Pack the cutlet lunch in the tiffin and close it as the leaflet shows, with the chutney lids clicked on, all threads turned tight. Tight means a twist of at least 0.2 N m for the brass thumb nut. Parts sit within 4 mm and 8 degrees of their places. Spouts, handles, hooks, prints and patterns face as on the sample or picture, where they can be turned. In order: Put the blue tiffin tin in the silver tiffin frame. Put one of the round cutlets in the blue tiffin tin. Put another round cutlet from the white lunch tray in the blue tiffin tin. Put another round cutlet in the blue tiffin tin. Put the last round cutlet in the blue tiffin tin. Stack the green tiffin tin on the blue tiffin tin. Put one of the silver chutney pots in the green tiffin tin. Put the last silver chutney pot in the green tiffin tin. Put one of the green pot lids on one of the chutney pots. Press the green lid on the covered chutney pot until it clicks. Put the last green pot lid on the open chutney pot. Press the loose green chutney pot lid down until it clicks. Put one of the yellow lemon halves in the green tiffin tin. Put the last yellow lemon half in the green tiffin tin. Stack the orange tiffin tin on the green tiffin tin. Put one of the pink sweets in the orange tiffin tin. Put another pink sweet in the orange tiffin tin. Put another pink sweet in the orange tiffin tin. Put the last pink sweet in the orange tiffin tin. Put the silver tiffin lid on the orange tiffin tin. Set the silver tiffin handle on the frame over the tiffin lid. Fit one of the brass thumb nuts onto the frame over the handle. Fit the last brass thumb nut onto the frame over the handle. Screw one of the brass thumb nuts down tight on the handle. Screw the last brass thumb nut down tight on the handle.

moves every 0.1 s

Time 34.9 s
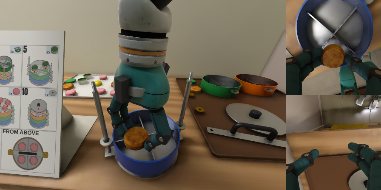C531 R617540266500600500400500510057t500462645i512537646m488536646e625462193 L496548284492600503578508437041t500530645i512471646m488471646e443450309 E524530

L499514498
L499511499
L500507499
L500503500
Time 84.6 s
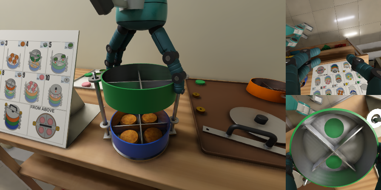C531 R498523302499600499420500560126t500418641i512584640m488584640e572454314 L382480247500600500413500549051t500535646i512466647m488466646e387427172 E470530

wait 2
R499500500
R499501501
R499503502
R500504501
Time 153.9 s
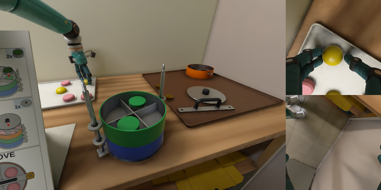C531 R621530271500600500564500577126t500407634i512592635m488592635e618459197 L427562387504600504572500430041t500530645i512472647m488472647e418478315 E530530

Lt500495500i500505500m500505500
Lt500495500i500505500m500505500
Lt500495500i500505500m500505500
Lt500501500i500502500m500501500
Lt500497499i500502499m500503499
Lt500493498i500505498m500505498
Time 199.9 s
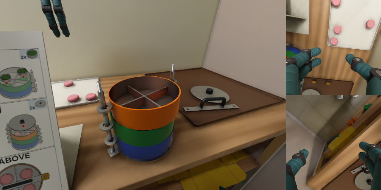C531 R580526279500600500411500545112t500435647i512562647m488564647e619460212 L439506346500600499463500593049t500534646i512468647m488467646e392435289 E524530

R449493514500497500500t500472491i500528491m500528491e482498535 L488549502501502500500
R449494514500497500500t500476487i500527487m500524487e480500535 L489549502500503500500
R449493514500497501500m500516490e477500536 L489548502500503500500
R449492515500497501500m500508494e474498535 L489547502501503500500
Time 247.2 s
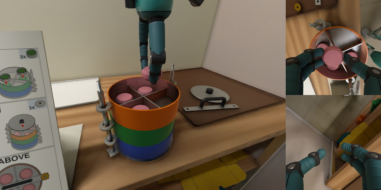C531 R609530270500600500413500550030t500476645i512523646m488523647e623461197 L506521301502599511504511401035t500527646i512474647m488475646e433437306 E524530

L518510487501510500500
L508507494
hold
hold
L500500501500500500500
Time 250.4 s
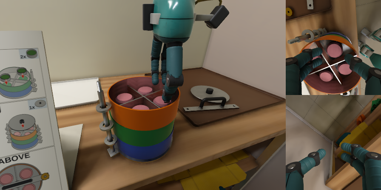C531 R609530270500600500413500550030t500476645i512523646m488523647e623461197 L510527299501599511509511401044t500531646i512470647m488470647e441441307 E524530

L484473501498474497500
L479471502498471497500e474481491
L475473502498470498500
L473473502498470498500
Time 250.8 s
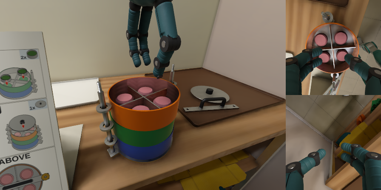C531 R609530270500600500413500550030t500476645i512523646m488523647e623461197 L501515300501600508548507413044t500531646i512470647m488470647e430434304 E524530

L473474502498470498500
L473473502498470498500
L473473502498470499500
L473474502498470499500e471490485
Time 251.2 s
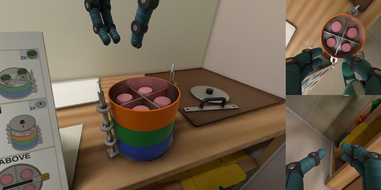C531 R609530270500600500413500550030t500476645i512523646m488523647e623461197 L489503301501600506582503443044t500531646i512470647m488470646e416429299 E524530

L473474502498470499500e472491484
L473474502498470499500e473492483
L474474502498470499500
L474474502498470500500
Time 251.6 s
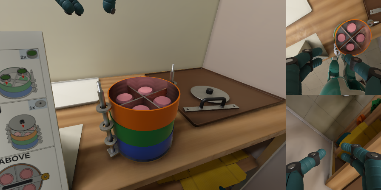C531 R609530270500600500413500550030t500476645i512523646m488523647e623461197 L478492302501600504599500484044t500531646i512470647m488470647e403426291 E524530

L474475502497470500500
L476479502498470500500
L479486502498472500500t500495500i500505500m500504500
L486495501499478500500t500494500m500505500
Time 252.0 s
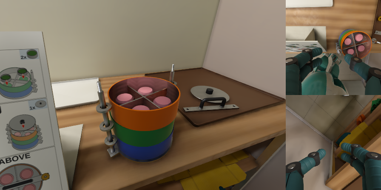C531 R609530270500600500413500550030t500476645i512523646m488523647e623461197 L467483303500600501596499528043t500530646i512471647m488470647e394426286 E524530

L493502501499486500500t500494500i500505500
L498503501499493501500t500494500i500506500m500505500
Lm500505500
Lt500498499i500501499m500501500
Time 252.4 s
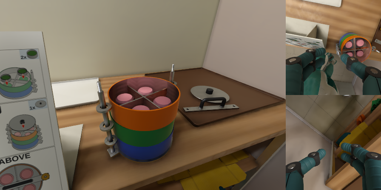C531 R609530270500600500413500550030t500476645i512523646m488523647e623461197 L466483303500600499591501541029t500523646i512478647m488476646e393427285 E524530

Lt500495498i500504499m500503499
Lt500499500i500501500m500502500
B501498506
Lt500502501 B502493515
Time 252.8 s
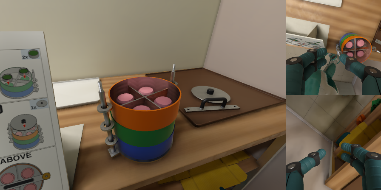C531 R609530270500600500413500550030t500476645i512523646m488523647e623461196 L466484303500600499591501541025t500521645i512479647m488479646e394427286 E524530

B503488526
B505484536
B507480546
B508477555
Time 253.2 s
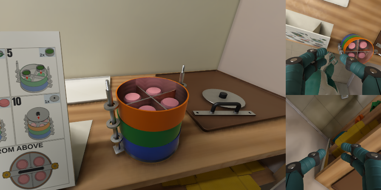C531 R609530270500600500413500550030t500476645i512523646m488523647e622461195 L466483303500600500591500541025t500522646i512479647m488479646e394427287 E524530

B509474562
B510471569
B511469573
B512467577
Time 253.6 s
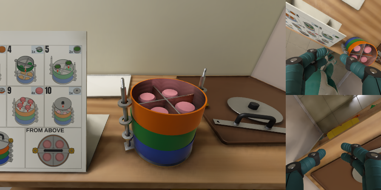C531 R609530270500600500413500550030t500476645i512523646m488523647e624461197 L466483303500600500591500541025t500522646i512479647m488479646e393427285 E524530

B512467579
B512466580
B512467579
B512468577
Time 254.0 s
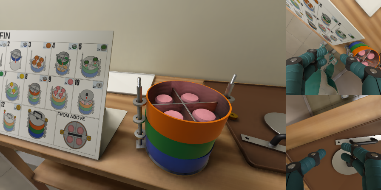C531 R609530270500600500413500550030t500476645i512523646m488523647e621461194 L466483303500600500591500541025t500522646i512479647m488479646e394427288 E524530

B511469573
L500501501500500500500 B510471568
B509474560
B508478552
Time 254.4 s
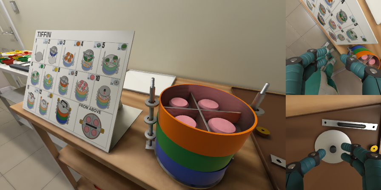C531 R609530270500600500413500550030t500476645i512523646m488523647e622461195 L466484303500600500591500541025t500522646i512479647m488479646e393427287 E524530

B507482544
B505486535
B503490524
B501494513
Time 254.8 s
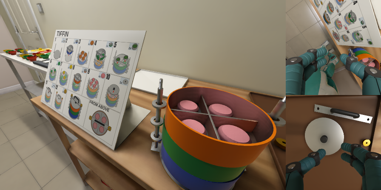C531 R609530270500600500413500550030t500476645i512523646m488523647e623461197 L466484303500600500591500541025t500522646i512479647m488479646e393427286 E524530

hold
hold
hold
hold
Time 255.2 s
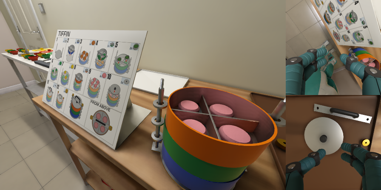C531 R609530270500600500413500550030t500476645i512523646m488523647e624461197 L466484303500600500591500541025t500522646i512479647m488479646e393427285 E524530

hold
E499500
E484500
E456500
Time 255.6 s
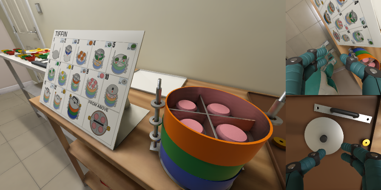C531 R608530274500600500412500547030t500476645i512523646m488523647e624461201 L463484302500600500590500544025t500522646i512479647m488479646e391427282 E522530

E427500
E411500
E418500
E445500
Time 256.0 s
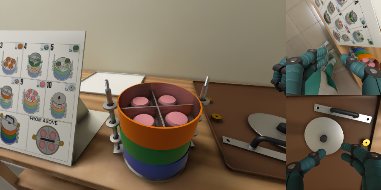C531 R584530307500600500401500515030t500476645i512523646m488523647e624461245 L439484285500600500570500572025t500522646i512479647m488479646e378427242 E503530

hold
hold
hold
hold
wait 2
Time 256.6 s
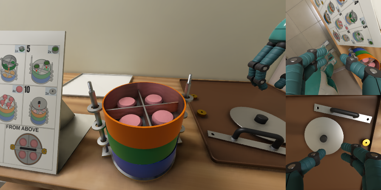C531 R579530312500600500400500509030t500476645i512523646m488523647e623461252 L435484281500600500565500576025t500522646i512479647m488479646e377427234 E499530

R506507500t500499500i500501500m500501500
R514515500500499500500
R520525500500498500500
R522531500500498500500
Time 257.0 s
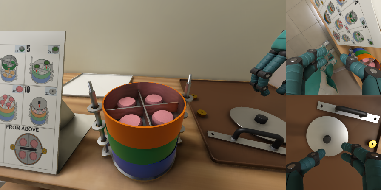C531 R584536313500600500400500507031t500475645i512524647m488523647e624463251 L435484281500600500565500576025t500522646i512479647m488479646e377427234 E499530

R516528500
R509520500500499500500
R503510500
hold
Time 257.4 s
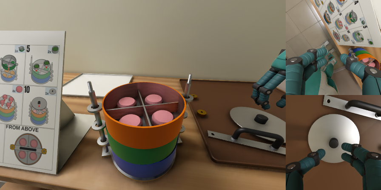C531 R589545313500600500400500506032t500475645i512524647m488524647e625467250 L435484281500600500565500576025t500522646i512479647m488479646e377427234 E499530

hold
R500509500
R500517500
R500521500
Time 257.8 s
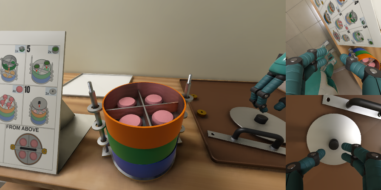C531 R589549313500600500400500506032t500475645i512524647m488524647e625469251 L435484281500600500565500576025t500522646i512479647m488479646e377427234 E499530

R501519500
R500517500
R500515499
R500509500
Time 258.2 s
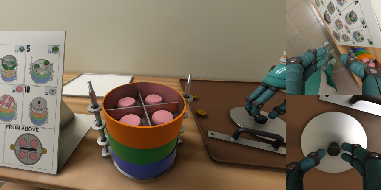C531 R589556313500600500400500506032t500475645i512524647m488524647e624473252 L435484281500600500565500576025t500522646i512479647m488479646e377427234 E499530

R500503500
hold
Rt500504500i500496500m500496500
Ri500495500m500495500
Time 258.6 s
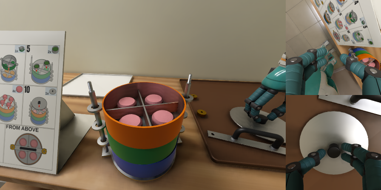C531 R589557313500600500400500506031t500476645i512523647m488523647e624473252 L435484281500600500565500576025t500522646i512479647m488479646e377427234 E499530

Rt500504500i500495500m500495500
Rt500504500i500495500m500495500
Rt500504500i500495500m500495500
Rt500504500i500495500m500495500
Rt500501500i500499500m500499500
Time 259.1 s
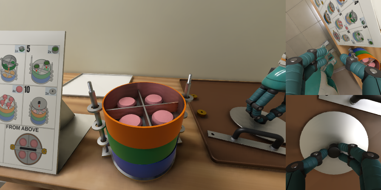C531 R589557313500600500400500506020t500481646i512517647m488517647e624473252 L435484281500600500565500576025t500522646i512479647m488479646e377427234 E499530

Rt500507497i500496498m500495498
Rt500513495i500491496m500491496
Rt500516493i500488495m500488495
hold
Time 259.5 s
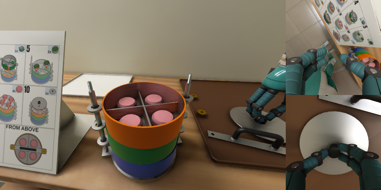C531 R589557313500600500400500506017t500482645i512516646m488516646e624473252 L435484281500600500565500576025t500522646i512479647m488479646e377427234 E499530

R500500500t500515494i500488496m500488496
hold
hold
R500490500
R500479500e502487498
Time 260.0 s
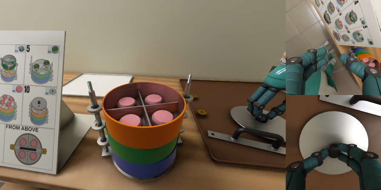C531 R589554313500600500400500506017t500482645i512516646m488516646e624472251 L435484281500600499565500576025t500522646i512479647m488479646e377427234 E499530

R500467501e503481496
R500458500e503480495
R499450501e503478494
R497447500
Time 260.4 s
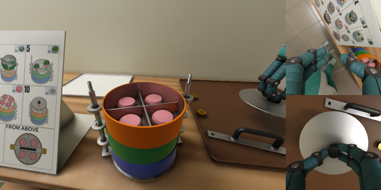C531 R589536313500600500400500506017t500482645i512516646m488516646e625463249 L435483281500600500565500576025t500522646i512479647m488479646e377427234 E499530

R490447499
R482450497
R469459494
R459470491
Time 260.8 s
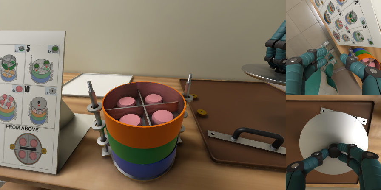C531 R579516311500600500400500505017t500482645i512516646m488516646e624456250 L435483281500600500565500576025t500522646i512479647m488479646e377427235 E499530

R452480489e486492516
R449486489e483493519
R448488489e480495522
R447490488e477497524
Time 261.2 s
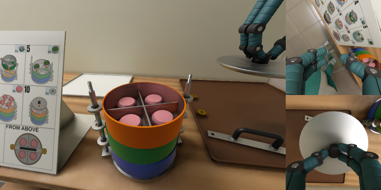C531 R557510306500600500400500505017t500482645i512516646m488516646e617454258 L435484281500600499565501576025t500522646i512479647m488479646e377427235 E499530

R447489488e474496524
R447488488e471495524
R448489489e468494523
R448489489
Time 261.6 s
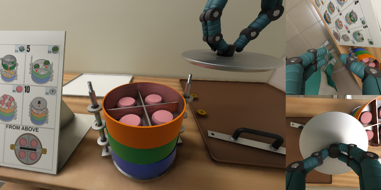C531 R534505300501600500400501505017t500482645i512516646m488516646e604452269 L435484281500600500565500576025t500522646i512479647m488479646e377427234 E499530

R448488489
R448490488
R448494488
R450500489
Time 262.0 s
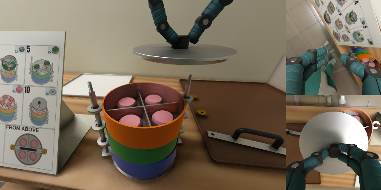C531 R511502295501600499400501505017t500482645i512516646m488516646e586450278 L435484281500600499565500576025t500522646i512479647m488479646e377427234 E499530

R460510491e467501511
R472520494e477506508
R484528496e487513506
R492531498e494516504
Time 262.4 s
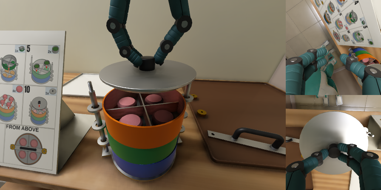C531 R500511293501600499400501506017t500482645i512516646m488516646e575452282 L435484281500600500565500576025t500522646i512479647m488479646e377427234 E499530

R497528499501500501500
R499522499
R500513500
R500504500
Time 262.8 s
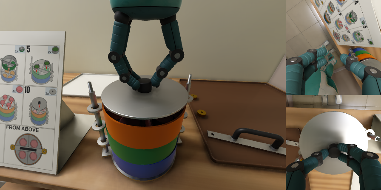C531 R500520293500600500400500506017t500482645i512516646m488516646e574458283 L435484281500600500565500576025t500522646i512479647m488479646e377427234 E499530

hold
hold
R500503500500500501500
R500507499
R500508499500500501500
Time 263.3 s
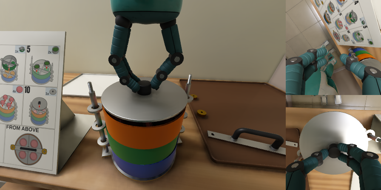C531 R500521293499600500400499506017t500482645i512516646m488516646e575459283 L435484281500600500565500576025t500522646i512479647m488479646e377427234 E499530

R500507500
R500504500
Rt500511496i500491497m500491496
Rt500504499i500497499m500497499
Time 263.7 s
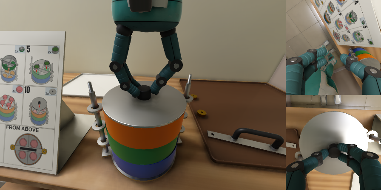C531 R500523293498600500400498506017t500482645i512516646m488516646e575460283 L435484281500600500565500576025t500522646i512479647m488479646e377427234 E499530

Rt500499500i500501500m500501500
R500500500t500498500i500502500m500502500
hold
hold
R500499500
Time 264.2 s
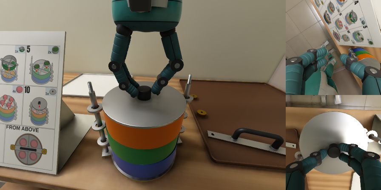C531 R500523293498600500400498506022t500480645i512518646m488518647e575460283 L435484281500600500565500576025t500522646i512479647m488479646e377427234 E499530

R500496500
R500493500
R500495500
R500498500i500501500m500502500
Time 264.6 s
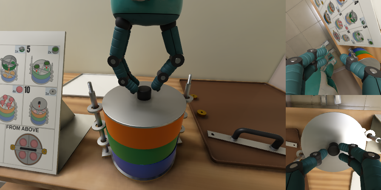C531 R500521293498600500400498505021t500480645i512518646m488518646e575459283 L435484281500600500565500576025t500522646i512479647m488479646e377427234 E499530

hold
hold
R500490500500497500500i500501500
R501478500500493500500t500499500i500502500m500501500
R503466501500487500500
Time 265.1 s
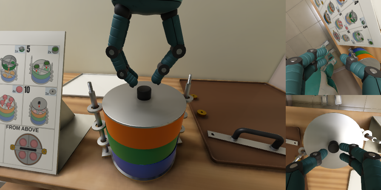C531 R500516293498600500400498501023t500480645i512519646m488520647e575457282 L435484281500600500565500576025t500522646i512479647m488479646e377427234 E499530

R508461501500482500500
R524470500500477500500
R539484500500475499500
R548502501500477499500e542502486
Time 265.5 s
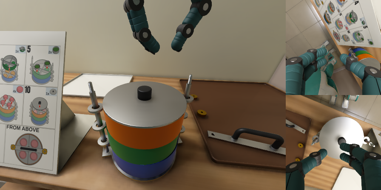C531 R510504293499600500405499469025t500479645i512521647m488521647e584452279 L435484281500600500565500576025t500522646i512479647m488479646e377427234 E499530

R549513501500480500500e544507483
R548520501500481500500e543511481
R547520501500482499500
R548521501500483499500
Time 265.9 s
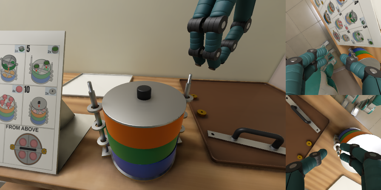C531 R530511293499600500418499443025t500479645i512521647m488521647e603456271 L435484281500600500565500576025t500522646i512479647m488479646e377427234 E499530

R548521501500483500500
R548521500500482500500
R547521501500482499500
R545524501500481499500
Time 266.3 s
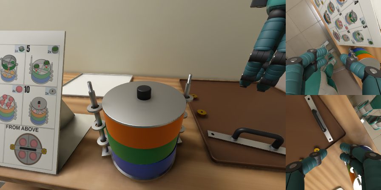C531 R551520294499600500435500424025t500479645i512521647m488521647e618460258 L435484281500600500565500576025t500522646i512479647m488479646e377427234 E499530

R542527501500481499500
R534532500500482499500
R525534500500483500500e510507487
R514530500500486500500
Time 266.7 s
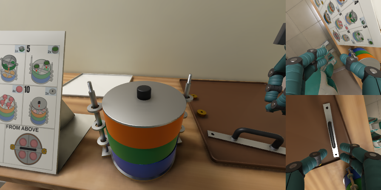C531 R566534294500600500458500409025t500479645i512521646m488521647e625463249 L435484281500600500565500576025t500522646i512479647m488479646e377427235 E499530

R505522500500491500500
R500512500500496500500
hold
hold
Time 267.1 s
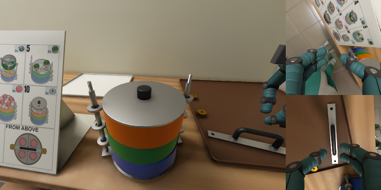C531 R567540294500600500465500406025t500479645i512521646m488521647e626465249 L435483281500600500565500576025t500522646i512479647m488479646e377427234 E499530

hold
hold
R500509499500499500500
R501518499
R501521499500499500500
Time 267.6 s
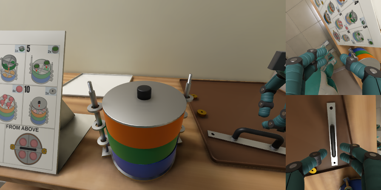C531 R568543294500600500466500406025t500479645i512521646m488521647e626467249 L435484281500600500565500576025t500522646i512479647m488479646e377427235 E499530

R501520499
R500518500
R500515500
R500508500
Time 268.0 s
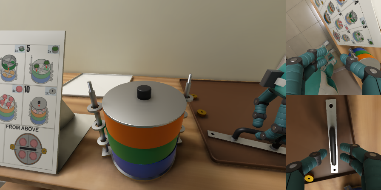C531 R568551294500600500467500406025t500479645i512521646m488521647e625471250 L435483281500600500565500576025t500522646i512479647m488479646e377427234 E499530

hold
hold
Rt500503500i500496500m500496500
R500501500t500504500i500495500m500495500
Rm500495500
